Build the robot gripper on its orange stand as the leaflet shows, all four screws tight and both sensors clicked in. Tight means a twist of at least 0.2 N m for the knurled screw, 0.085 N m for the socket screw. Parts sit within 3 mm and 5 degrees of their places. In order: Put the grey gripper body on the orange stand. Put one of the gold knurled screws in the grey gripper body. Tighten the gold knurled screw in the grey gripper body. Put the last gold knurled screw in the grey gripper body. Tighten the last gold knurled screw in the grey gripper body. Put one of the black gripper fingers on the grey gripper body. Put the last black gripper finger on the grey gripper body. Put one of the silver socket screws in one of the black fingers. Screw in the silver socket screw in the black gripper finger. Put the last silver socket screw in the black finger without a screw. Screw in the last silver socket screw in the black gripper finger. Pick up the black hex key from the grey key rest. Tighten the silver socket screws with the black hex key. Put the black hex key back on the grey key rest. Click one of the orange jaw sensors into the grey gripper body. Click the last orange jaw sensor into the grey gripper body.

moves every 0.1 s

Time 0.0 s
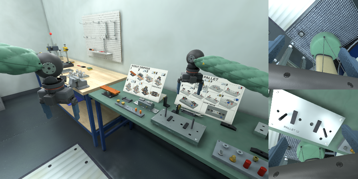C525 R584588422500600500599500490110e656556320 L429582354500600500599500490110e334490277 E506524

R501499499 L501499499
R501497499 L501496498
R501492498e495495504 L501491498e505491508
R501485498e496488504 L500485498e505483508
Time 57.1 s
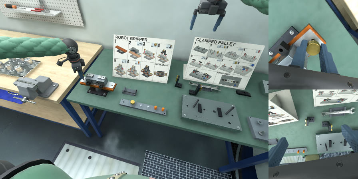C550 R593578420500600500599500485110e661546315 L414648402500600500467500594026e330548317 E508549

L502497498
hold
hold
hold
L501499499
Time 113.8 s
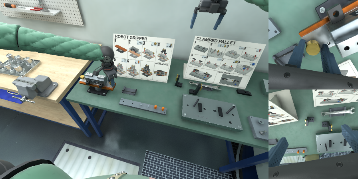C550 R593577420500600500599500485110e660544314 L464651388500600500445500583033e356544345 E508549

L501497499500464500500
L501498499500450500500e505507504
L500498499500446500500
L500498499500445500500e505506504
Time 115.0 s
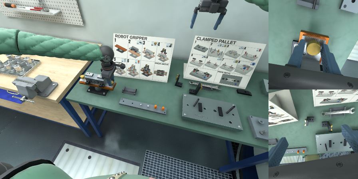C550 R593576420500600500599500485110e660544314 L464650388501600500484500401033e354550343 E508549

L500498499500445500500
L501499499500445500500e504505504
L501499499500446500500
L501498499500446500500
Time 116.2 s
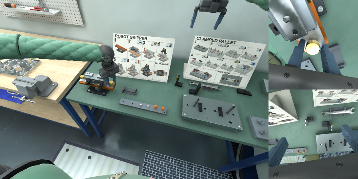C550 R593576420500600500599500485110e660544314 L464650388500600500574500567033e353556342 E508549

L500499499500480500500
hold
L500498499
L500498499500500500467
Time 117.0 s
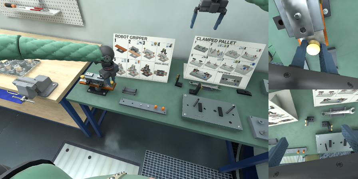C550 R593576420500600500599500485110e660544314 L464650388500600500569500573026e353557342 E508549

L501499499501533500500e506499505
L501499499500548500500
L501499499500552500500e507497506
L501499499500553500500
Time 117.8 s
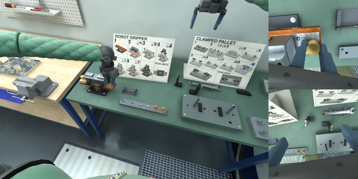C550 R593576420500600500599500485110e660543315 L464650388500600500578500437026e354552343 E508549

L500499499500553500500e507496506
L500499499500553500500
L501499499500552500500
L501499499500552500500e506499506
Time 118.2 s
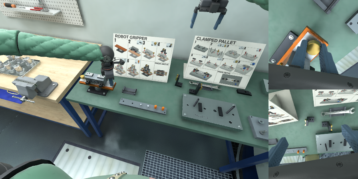C550 R593576420500600500599500485110e660543314 L464650388500600500510500400026e354551343 E508549

Re494505507 L500499500500553500500
L500499500500553500500
L500499500500552500500e508497506
L500499500500553500500
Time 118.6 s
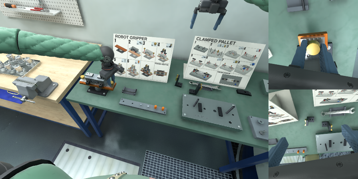C550 R593576420500600500599500485110e660544315 L464650388500600500435500424026e355549344 E508549

L500499500500553500500
L500499500500552500500e507496506
L500499500501553500500
L501499500501541500500
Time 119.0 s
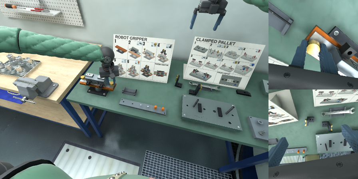C550 R593577420500600500599500485110e660544315 L464651388500600499400500491026e356548345 E508549

L500499500500519500500
hold
hold
L501499500501505500500
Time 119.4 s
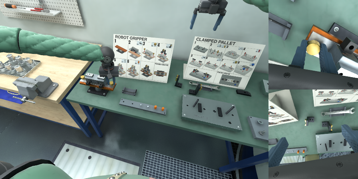C550 R593577420500600500599500485110e660544315 L464651388500600499400500501026e356548345 E508549

L501499500501509500500
L501499500501511500500
L501499500501511500500
L501499500501511500500e506498505
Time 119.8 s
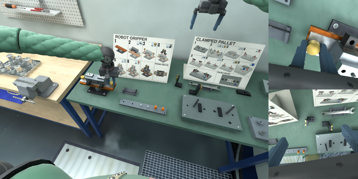C550 R593577420500600500599500485110e660544315 L464651388500600499401500517026e356548345 E508549

L501499500501511500500
L501499500500509500500
L500499499500498500500
hold
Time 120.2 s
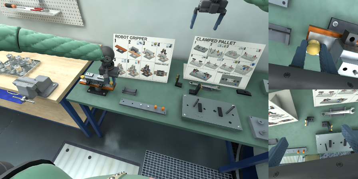C550 R593577420500600500599500485110e660544314 L464651388500600499402500522026e356546345 E508549

R500499498
hold
hold
L501499498500502500500
L501499498500505500500
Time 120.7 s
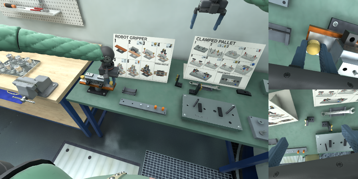C550 R593577420500600500599500485110e660544314 L464651388500600499403500523026e356546345 E508549

L500499498500508500500
L500499498500509500500
L500499499500509500500
L500499499500509500500
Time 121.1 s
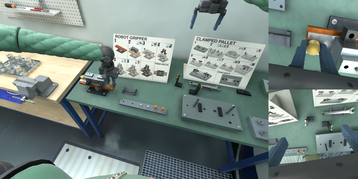C550 R593577420500600500599500485110e660544314 L464651388500600499406500534026e356546345 E508549

hold
hold
L500499499500501500515
L500499499500501500512
hold
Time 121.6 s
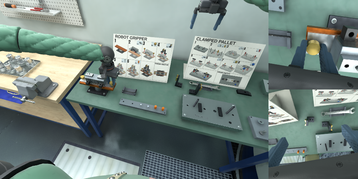C550 R593577420500600500599500485110e660544314 L464651388500600499407500536034e356546345 E508549

hold
L501496499
L501486498
R501498498 L501475498501500500500e502490501
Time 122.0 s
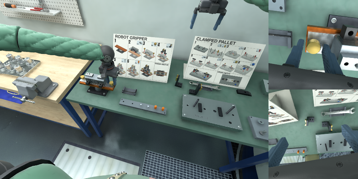C550 R593577420500600500599500485110e660544314 L464649388500600499407500537038e355545344 E508549

R503496497 L505467500501498500500e505485503
R507492496 L513464501500495500500e512486508
R514488495 L529475502499490500500e525493519
R519484494 L543489505500485500500e539498529
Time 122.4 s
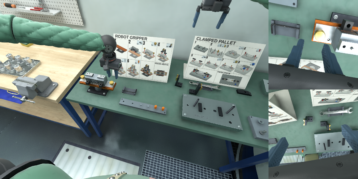C550 R596574419500600500599500485110e662543313 L471636389500600500404500529038e359539347 E508549

R524481494 L551499506500481501500e549502534
R527478492 L554503507500479500524e552505533
R528475491 L555503506500479500500
R526475491 L553502505501480500500
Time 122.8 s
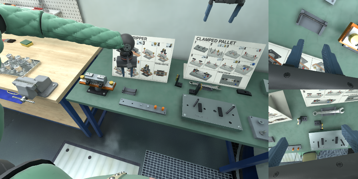C550 R607565416500600500599500485110e665540307 L493637392499600499400499499039e378539359 E508549

R523478491 L553503505501480500500e553509525
R519481492 L554503506500479499500e555510523
R513485494e499492501 L555503507500479499500e557511520
R507490496e497491503 L553504507501479500500e555511517
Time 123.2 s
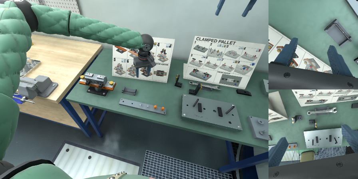C550 R616558414500600500599500485110e668536303 L517639395500600499405499468062e400542369 E508549

R502495498e495495505 L554504507501479500500e557513516
Re494500507 L554503507501479500500e557513514
L553503507501479499500e558513510
L553503506501479499500e558512507
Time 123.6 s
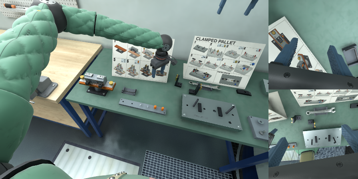C550 R617557413500600500599500485110e668534302 L541641399499600500420499439062e424545374 E508549

L552503506500480500500e559515505
L553503506500480500500e559516502
L553502507501480499500e559516500
L548505505501481499500e556517498
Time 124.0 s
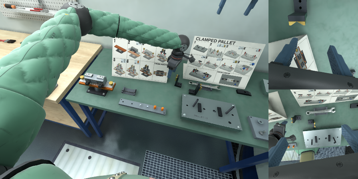C550 R616557413500600500599500485110e668534302 L564644402499600499442499418062e446549375 E508549

L537501504501486499500e544514496
L522501502501491500500e530512496
L509499501
hold
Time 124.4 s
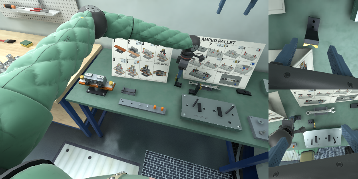C550 R616557413500600500599500485110e667534302 L576644403499600500456499410062e458550374 E508549

hold
hold
hold
hold
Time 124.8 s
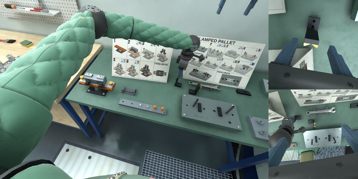C550 R616557413500600500599500485110e668534302 L576644403499600500456500410062e458550374 E508549

R498497498 L499499500
L498499500
L497498499
hold
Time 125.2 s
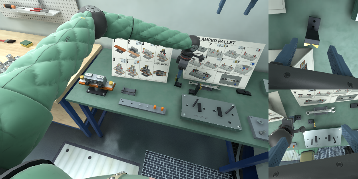C550 R616557413500600500599500485110e668534302 L576645403499600500455500410062e458550374 E508549

hold
hold
L499512501500498499500
L499525502500496499500
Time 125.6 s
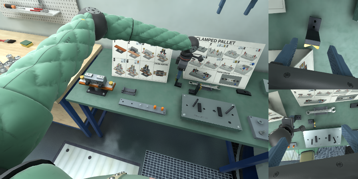C550 R616557413500600500599500485110e668534302 L576648404500600500457500410062e458552374 E508549

R498498499 L498534501
L499534500500499500500e514526496
L499526499
L499513498
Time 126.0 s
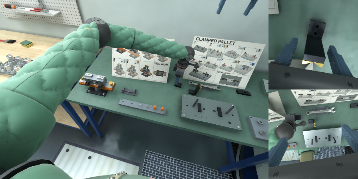C550 R616557413500600500599500485110e668534302 L576662404500600500459500409062e460560373 E508549

L498505498
hold
hold
L499498499500500500460
L500498499500500500460
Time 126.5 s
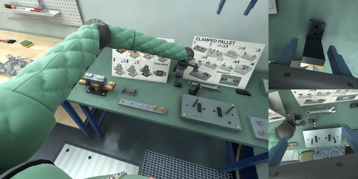C550 R616557413500600500599500485110e668534302 L575663404500600500459500409062e460561373 E508549

L500498499500500500460
L499498499500500500460
L498499499500500500466
hold
hold
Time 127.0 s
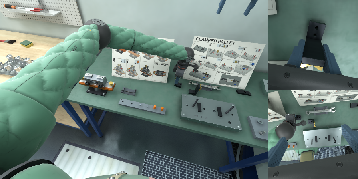C550 R616557413500600500599500485110e668534302 L576663404500600500459500409034e460562373 E508549

hold
L498487499
L497476499
L491465499e494486501
L482461497501499499500e486481503
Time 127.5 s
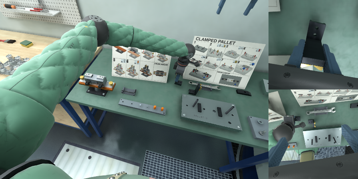C550 R615558413500600500599500485110e668534301 L574656404500600500459499409034e457557373 E508549

Re494504508 L468465497e473483503
L456475495500499500500e463490503
L449481496499498500500e458491501
L447485496499498500500e457493500
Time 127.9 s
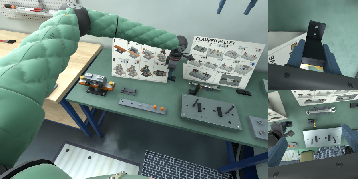C550 R615556413500600500599500485110e668534302 L557643403501600500461501408034e439547375 E508549

Re495505508 L446488495500498500500e456496498
L447486496500498500500e457494496
L447489494e456499494
L447486495500498500500e456494492
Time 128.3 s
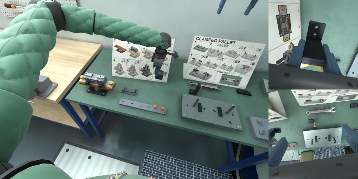C550 R616556413500600500599500485110e668534301 L535639401501600500463500407034e417542373 E508549

L444487495e455495490
L446488495499498500500e456497488
L445488495499498500500e456497486
L447487495500498501500e458497485
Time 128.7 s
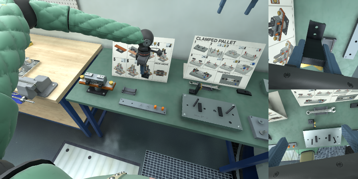C550 R616556413500600500599500485110e669534302 L512634399501600500466500406034e395538366 E508549

L447488495500498501500e461497484
L447488495500498500500e459498481
L446488495500498500500e459499479
L446488495e459500477
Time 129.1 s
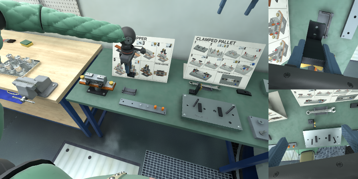C550 R617557413500600500599500485110e669534301 L489630397500600500469500405034e375536357 E508549

L446487495500498500500e462500476
L447487495e462500474
L446488495500498500500e464502473
L447489495e466503472
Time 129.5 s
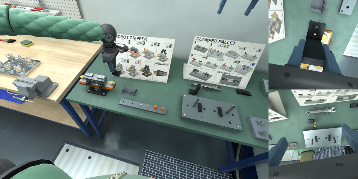C550 R617557413500600500599500485110e669535302 L466626395501600500471501404034e355535343 E508549

L449491496500498500500e470503473
L453494495e474505475
L464497496500499500500
L477501497
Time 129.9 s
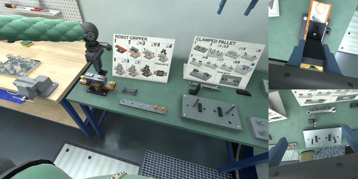C550 R617557413500600500599500485110e670535302 L447624394501600500473501404034e342536330 E508549

L490502498
L498500499
hold
hold
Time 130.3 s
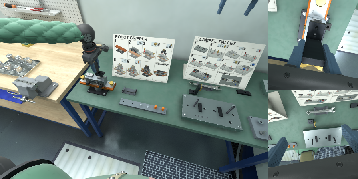C550 R617557414500600500599500485110e669535302 L444626394501600500473500404034e340537328 E508549

hold
L500497498500499500500
hold
hold
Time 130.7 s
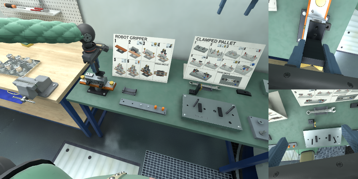C550 R617557413500600500599500485110e670535302 L444625394501600500474500403034e340537328 E508549

hold
hold
L501497499
L502497499
hold
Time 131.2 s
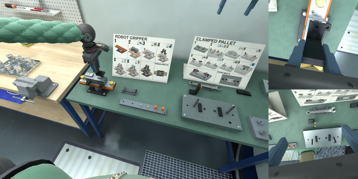C550 R617557413500600500599500485110e670535302 L445626394501600500474500403034e340537329 E508549

hold
hold
L500499498
L500501498
L500502498500501501500
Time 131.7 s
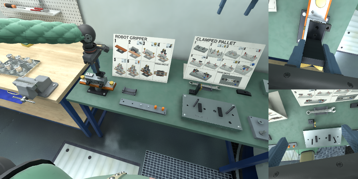C550 R617557413500600500599500485110e670535302 L445627394500600500474500403034e340538329 E508549

L500502499
L500502499
L500503498
L501503498
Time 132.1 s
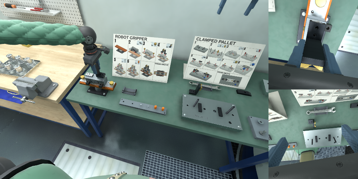C550 R617557413500600500599500485110e669535302 L445629394500600500473500404034e341538329 E508549

L501502498
L500502499
L500502499
L500502499
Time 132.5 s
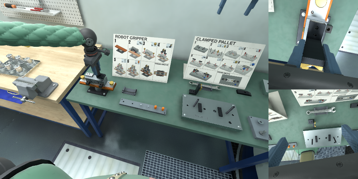C550 R617557413500600500599500485110e670535302 L445631394500600500473500404034e341539330 E508549

L500501499
L500501498
hold
hold
L500498499500500500500
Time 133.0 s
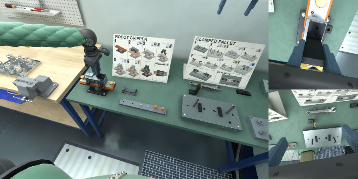C550 R617557414500600500599500485110e669535302 L445631394500600500473500404034e341540330 E508549

hold
hold
hold
L500497498
hold
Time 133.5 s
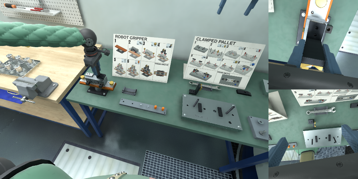C550 R617557413500600500599500485110e669535302 L445631394500600500473500404034e341540330 E508549

hold
hold
L500498499500500500514
hold
hold
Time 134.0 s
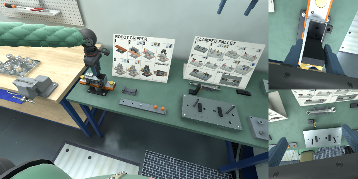C550 R617557413500600500599500485110e669535302 L445631394500600500473500404048e341540329 E508549

hold
L500497499
L500489499500500501500
L502479498
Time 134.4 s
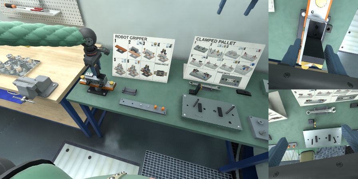C550 R617557414500600500599500485110e669535302 L445629394500600500473500404048e341539329 E508549

L507472498
L515472498
L529482497e525490524
L543494496e534492533
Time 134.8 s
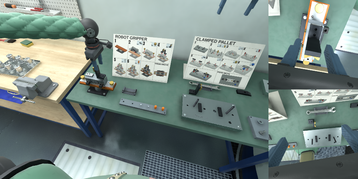C550 R617557414500600500599500485110e670535302 L451619394499600500473500404048e344535333 E508549

L553502496e542496539
L554506496500501500514e545501539
L555505496e546501537
L555505495e549503536
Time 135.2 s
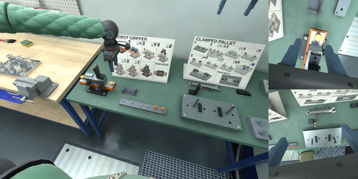C550 R617557414500600500599500485110e669535302 L475622392499600500473500404054e361533347 E508549

L554506494e551504534
L554506494e553504532
L554506495500501500500e554507530
L555506496e553508527
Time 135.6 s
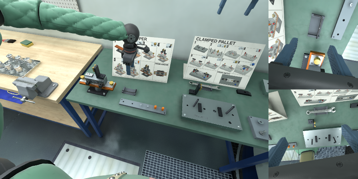C550 R617557413500600500599500485110e669535302 L498625390498600500472500404062e381533360 E508549

L555507496e555510525
L553506496e552509521
L554505495e554509519
L553506495e556513517
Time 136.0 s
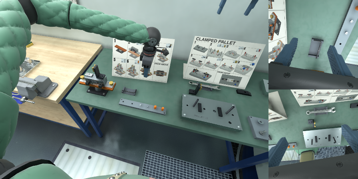C550 R616557413500600500599500485110e669534302 L523628389498600500472499404062e404535369 E508549

L553506496500501499500e555513514
L554506496e558514512
L554506495e557513509
L554505495e559515507
